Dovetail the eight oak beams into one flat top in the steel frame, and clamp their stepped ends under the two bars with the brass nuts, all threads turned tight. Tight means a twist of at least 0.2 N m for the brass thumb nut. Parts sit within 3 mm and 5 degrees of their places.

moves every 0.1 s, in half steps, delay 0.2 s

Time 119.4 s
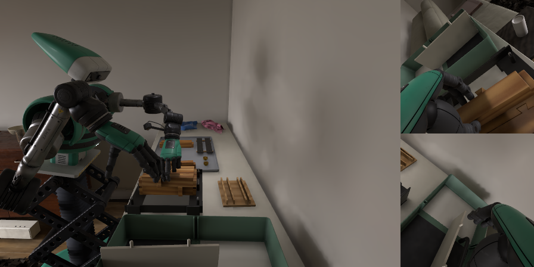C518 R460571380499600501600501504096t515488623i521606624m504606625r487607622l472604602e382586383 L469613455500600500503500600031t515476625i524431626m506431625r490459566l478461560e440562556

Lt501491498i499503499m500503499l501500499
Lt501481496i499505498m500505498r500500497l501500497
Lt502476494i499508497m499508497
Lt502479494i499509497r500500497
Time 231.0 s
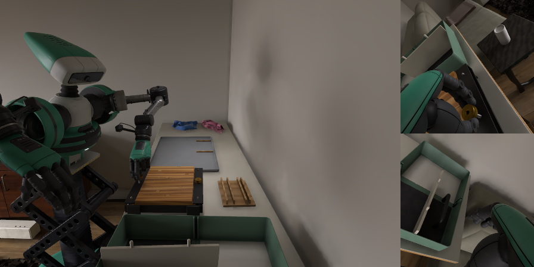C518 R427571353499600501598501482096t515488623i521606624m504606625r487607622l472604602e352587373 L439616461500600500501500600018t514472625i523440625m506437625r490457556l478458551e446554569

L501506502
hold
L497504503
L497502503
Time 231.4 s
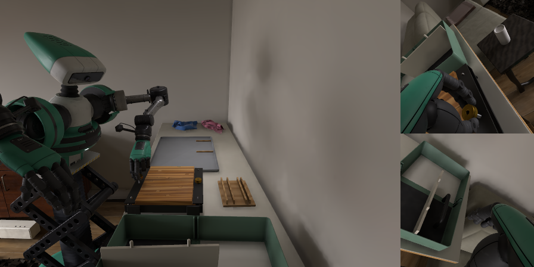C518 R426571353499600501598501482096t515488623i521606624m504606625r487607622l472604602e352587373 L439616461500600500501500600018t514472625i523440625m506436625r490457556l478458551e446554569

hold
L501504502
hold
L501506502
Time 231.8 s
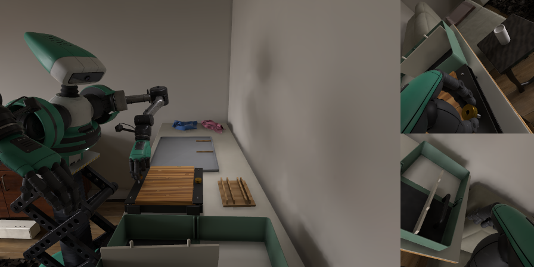C518 R427571353499600501598501482096t515488623i521606624m504606625r487607622l472604602e352587373 L439616461500600500501500600018t514472625i523440625m506436625r490457556l478458551e446554569

hold
L499504504t502492498
L499502504
hold
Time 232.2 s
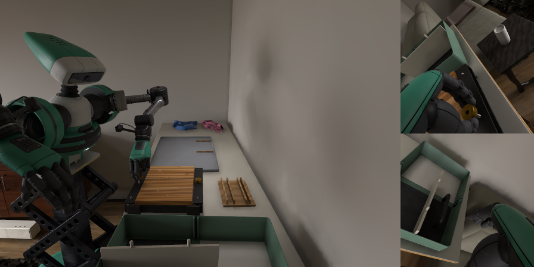C518 R426571353499600501598501482096t515488623i521606624m504606625r487607622l472604602e352587373 L439616461500600500501500600018t514472625i523440625m506436625r490457556l478458551e446554569

L501504502
L501506502
hold
L499506503
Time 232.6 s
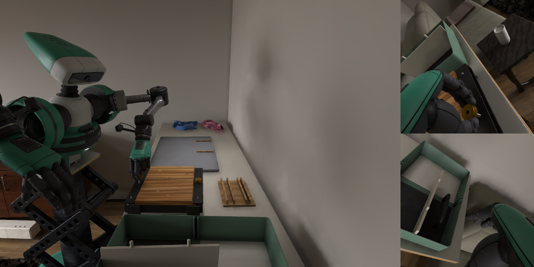C518 R427571353499600501598501482096t515488623i521606624m504606625r487607622l472604602e352587373 L439616462500600500501500600018t514471624i523440625m506436625r490457556l478458551e446554569

L501502504
hold
L503504501
L501506502
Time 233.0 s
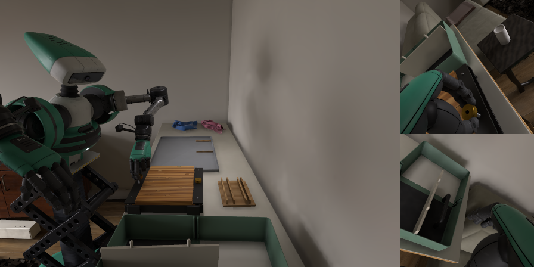C518 R426571353499600501598501482096t515488623i521606624m504606625r487607622l472604602e352587373 L439616462500600500501500600018t514471624i523440625m506436625r490457556l478458551e446555569

L501506502
hold
hold
L501502502
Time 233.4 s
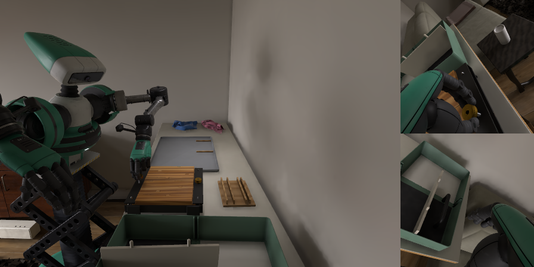C518 R426571353499600501598501482096t515488623i521606624m504606625r487607622l472604602e352587373 L440616462500600500501500600018t515471624i523440625m506436625r490457556l478458551e446555570

hold
L503504501
hold
L501506502
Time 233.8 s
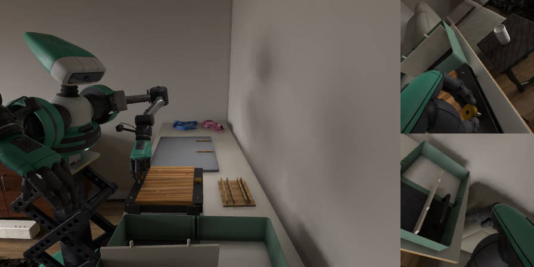C518 R426571353499600501598501482096t515488623i521606624m504606625r487607622l472604602e352587373 L440616462500600500501500600018t515471624i523439625m506436625r490457556l478458551e446555570

hold
L502504499
L500502500
hold
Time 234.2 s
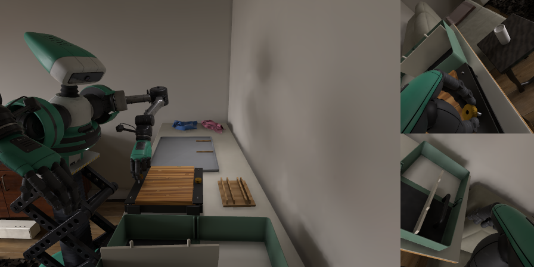C518 R426571353499600501598501482096t515488623i521606624m504606625r487607622l472604602e352587373 L440617462500600500501500600018t515471624i523439625m506436625r490457556l478458551e446555569

L501504502
Lt500492498
L500506500
hold
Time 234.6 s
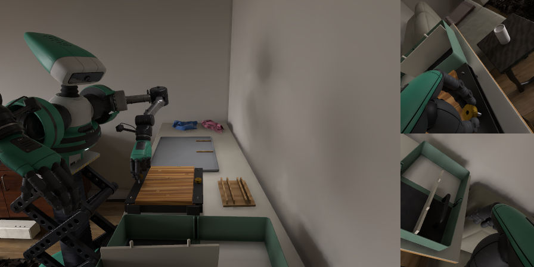C518 R426571353499600501598501482096t515488623i521606624m504606625r487607622l472604602e352587373 L440617462500600500501500600018t515471624i523440625m506436625r490457556l478458551e446555569

L501502497
hold
L500502500
L500504500
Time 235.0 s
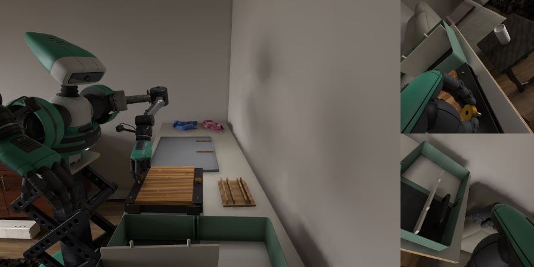C518 R426571353499600501598501482096t515488623i521606624m504606625r487607622l472604602e352587373 L440617462500600500501500600018t514472624i523440625m506436625r490457556l478458551e446555569

L500506500
hold
L499504498
L497502497
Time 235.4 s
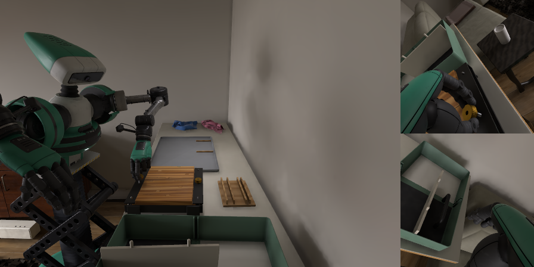C518 R426571353499600501598501482096t515488623i521606624m504606625r487607622l472604602e352587373 L440617462500600500501500600018t514472624i523440625m506436625r490457556l478458551e446555569

L497502499
hold
L500504500
hold
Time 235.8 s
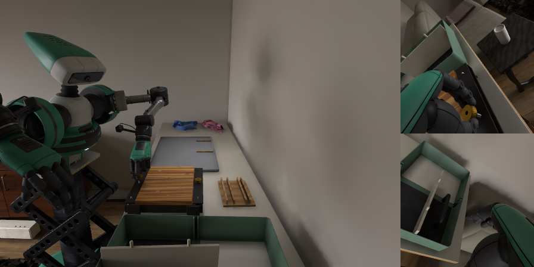C518 R427571353499600501598501482096t515488623i521606624m504606625r487607622l472604602e352587373 L440617461500600501501499600018t513472624i523440625m506437625r490457556l478458551e446555569

hold
L497502499
hold
hold
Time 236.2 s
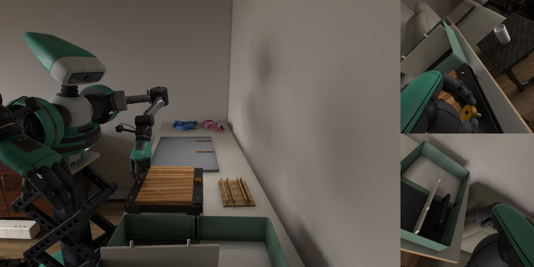C518 R426571353499600501598501482096t515488623i521606624m504606625r487607622l472604602e352587373 L440617461500600501501499600018t513472624i523440625m506436625r490457556l478458551e446555569

hold
L500504500
hold
L498504501
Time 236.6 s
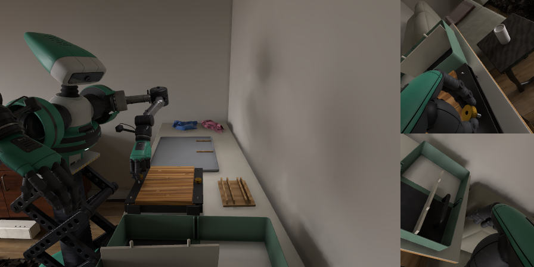C518 R427571353499600501598501482096t515488623i521606624m504606625r487607622l472604602e352587373 L440617461500600501501499600018t513472624i523440625m506437625r490457556l478458551e446555569

L495502497
L498502501
Lt503492498
hold
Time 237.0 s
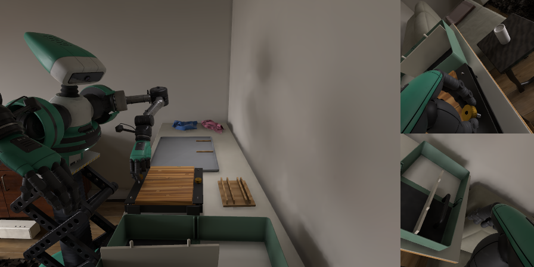C518 R426571353499600501598501482096t515488623i521606624m504606625r487607622l472604602e352587373 L439617461500600501501499600018t513472624i523440625m506437625r490457556l478458551e446555569

L498504501
L500506500
L498504501
L494502502
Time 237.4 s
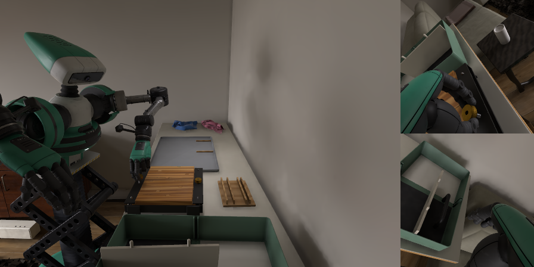C518 R426571353499600501598501482096t515488623i521606624m504606625r487607622l472604602e352587373 L439617461500600500501500600018t514472624i523440625m506436625r490457556l478458551e446555569

L496502501
hold
L500500500
L500502500
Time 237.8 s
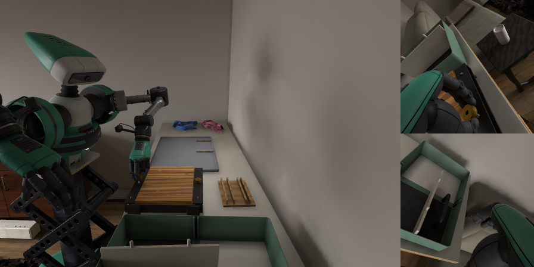C518 R427571353499600501598501482096t515488623i521606624m504606625r487607622l472604602e352587373 L439617462500600501501499600018t515472624i523440625m506437625r490457556l478458551e446555569

L500504500
L500504500
L500504500
L500506500
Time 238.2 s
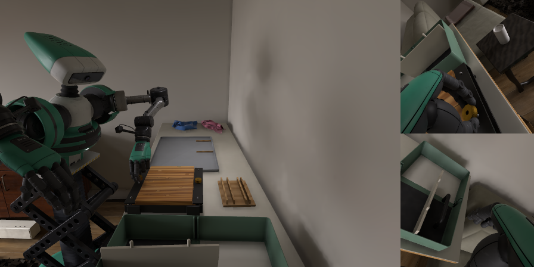C518 R427571353499600501598501482096t515488623i521606624m504606625r487607622l472604602e352587373 L439618462500600501501499600019t515472624i523440625m506437625r490457556l478458551e446556569

L500506500
hold
L502504499t499492498
L500504500
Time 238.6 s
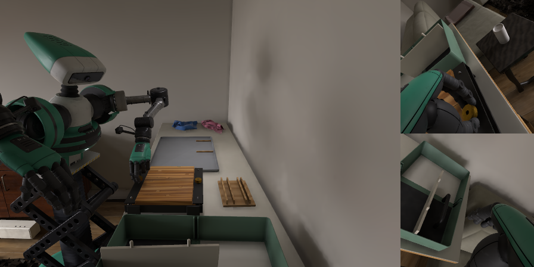C518 R426571353499600501598501482096t515488623i521606624m504606625r487607622l472604602e352587373 L439619462500600500501500600018t515472624i523440625m506437625r490457556l478458551e446556569

L501506502
hold
L502502499
L502504499
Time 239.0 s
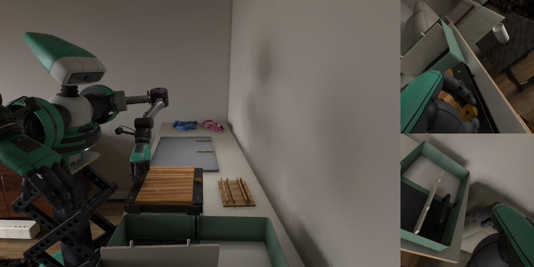C518 R426571353499600501598501482096t515488623i521606624m504606625r487607622l472604602e352587373 L439620462500600501501499600019t515472624i523440625m506437625r490457556l478458551e446557569

L500504500
L500504500
L500506500
hold
L501506502
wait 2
L500500500500500500500
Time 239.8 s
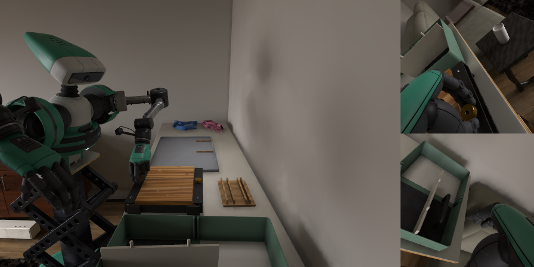C518 R426571353499600501598501482096t515488623i521606624m504606625r487607622l472604602e352587373 L439620462501600500501500600018t515472624i523440625m506437625r490457556l478458551e446557569

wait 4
Lt499493499i500503499m500503499
Lt500497500i500501500m500501500
Lt500501500i500499500m500499500
hold
Lt500502500i500498500m500498500
Lt500502500i500497500m500497500
Lt500504500i500496500m500496500
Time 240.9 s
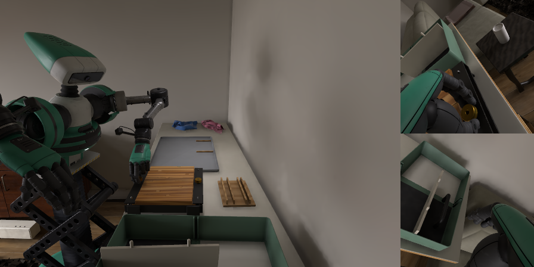C518 R426571353499600501598501482096t515488623i521606624m504606625r487607622l472604602e352587373 L439620462501600500501500600021t515474624i524439625m506436625r490457556l478458551e446557569

Li500496500r500500501
Lt500501500i500494500m500498500r500501502l500501501
Lt500499500m500498500r500502506l501502505
Lr500501504l500501504
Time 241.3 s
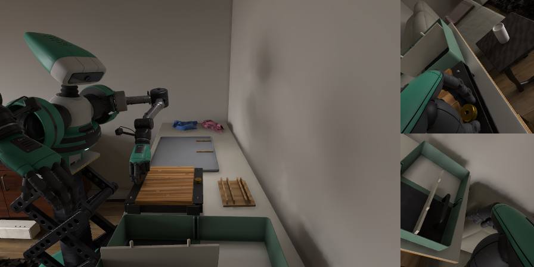C518 R427571353499600501598501482096t515488623i521606624m504606625r487607622l472604602e352587373 L439620462501600500501500600028t515477624i524435625m506432625r490457556l478458551e446557569

L495498510r500502506l501502504
L486496521r500501505l501502503
L473496527l501501503
L463498522m500502500
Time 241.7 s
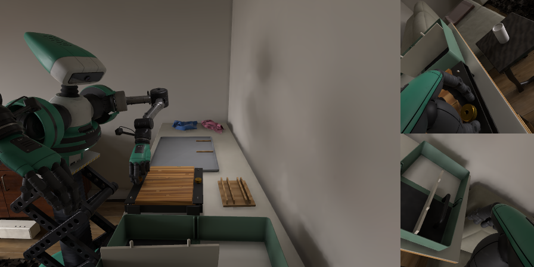C518 R427571353499600501598501482096t515488623i521606624m504606625r487607622l472604602e352587373 L438620462500600500501500600031t515476624i524431625m506431625r490459561l478460555e446557570

L475500487m500507499r500500501
L502500447m500508499l500500501
L527500452m500502499e513498454
L540500487
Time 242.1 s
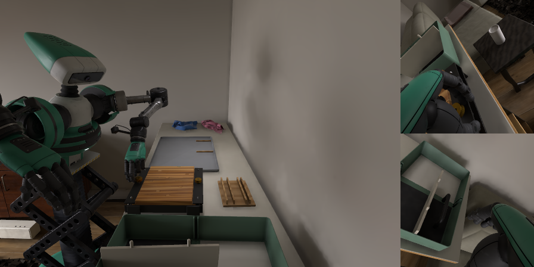C518 R426571353499600501598501482096t515488623i521606624m504606625r487607622l472604602e352587373 L433619465501600500501500600031t515476624i524431625m506429626r490460565l479461558e446557572

L547496502m500499500
L551496496t495498500
L548496518t492494499
L531498553t494491499
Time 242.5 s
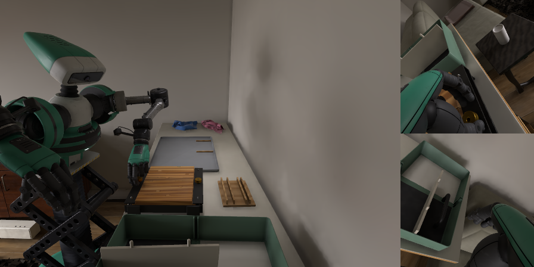C518 R426571353499600501598501482096t515488623i521606624m504606625r487607622l472604602e352587373 L439620459500600501501499600035t521481625i524431625m506432625r490460566l479462559e447557567

L500500546t499496499e485496547
L470500512t501500500
L455500491
L445504492
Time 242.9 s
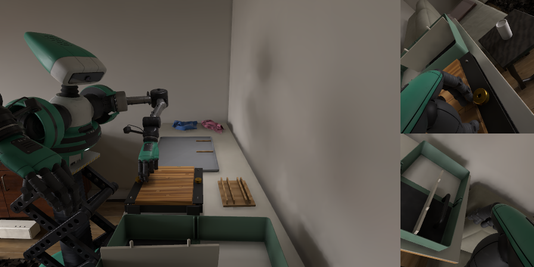C518 R427571353499600501598501482096t515488623i521606624m504606625r487607622l472604602e352587373 L446619466500600500501500600029t513474624i523430625m506431625r490460566l479462559e445558574

L445504507i501507499
L449502516i501506499
L472502490i500501500
L500500448m500507498e517496442
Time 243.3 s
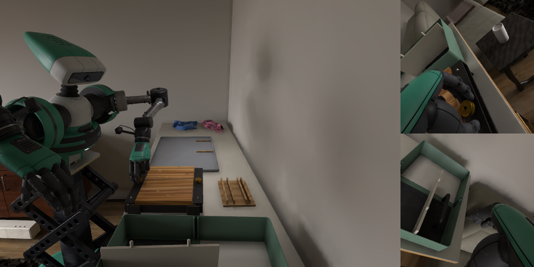C518 R427572352499600501598501482096t515488623i521606624m504606625r487607622l472604602e352587373 L437619465501600500501500600032t514475624i524430625m506426626r490460566l479462559e445557573

L526500450m500502499e514496452
L541500485m500499500
L547496504m500499501
L552494498
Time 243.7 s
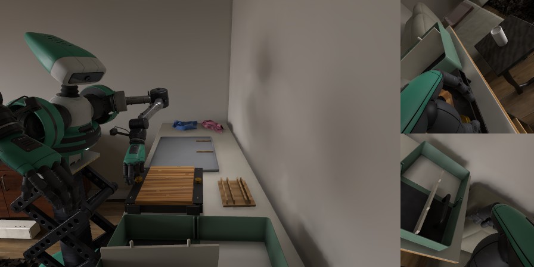C518 R427572352499600501598501482096t515488623i521606624m504606625r487607622l472604602e352587373 L436620458500600501501499600030t517476625i524431625m506432625r490460566l479462559e447557566

L548496518t491495499
L531500553t493491499
L500500546t498496500e485496547
L470498512t501500500
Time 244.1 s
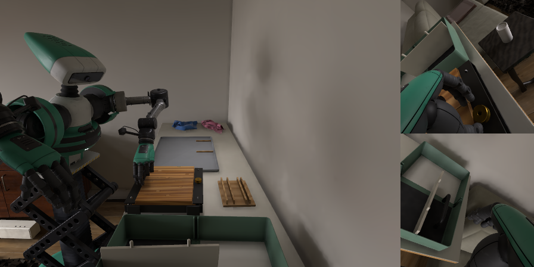C518 R426571353499600501598501482096t515488623i521606624m504606625r487607622l472604602e352587373 L444619460500600500501500600032t515478625i524431625m506431626r490460566l479462559e447558568

L455500491
L445506492
L445504507i501506499
L449502516i501505499
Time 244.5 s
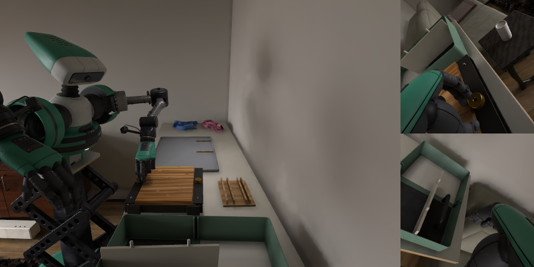C518 R427571353499600501598501482096t515488623i521606624m504606625r487607622l472604602e352587373 L442619465501600500501500600032t514475624i523425626m506431626r490460566l479462559e445557573

L471502488i500501500m500506498
L500502448m500507497e517496440
L525500452m500502499
L540500487m500499500
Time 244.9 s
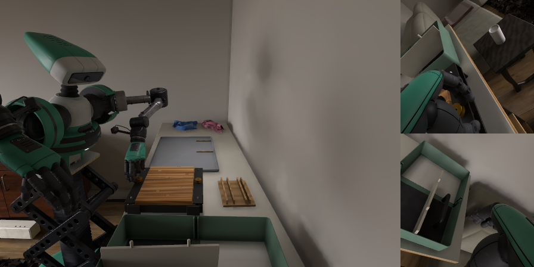C518 R426571353499600501598501482096t515488623i521606624m504606625r487607622l472604602e352587373 L433620465501600500501500600030t515476624i524432625m506430626r490460566l479462559e446557572

L547496504
L554494498t495499500
L548496518t491495499
L531498551t493492499
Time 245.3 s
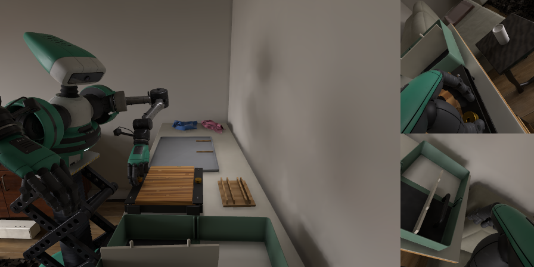C518 R426571353499600501598501482096t515488623i521606624m504606625r487607622l472604602e352587373 L439620459500600501501499600034t522480625i524431626m506431625r490460566l479462559e447557567

L500500546t498497500e485496547
L470500512t500499500e497490509
L453502492t502501500
L445506492
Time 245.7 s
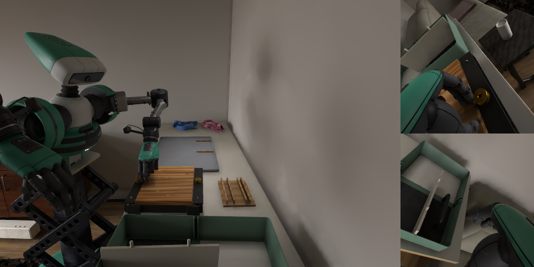C518 R427571353499600501598501482096t515488623i521606624m504606625r487607622l472604602e352587373 L446619466500600500501500600029t513475624i524431626m506431625r490460566l479462559e445558574

L446504509i501506499
L449502516i500505499
L471502488i500501499m501506499
L502502447m500508499
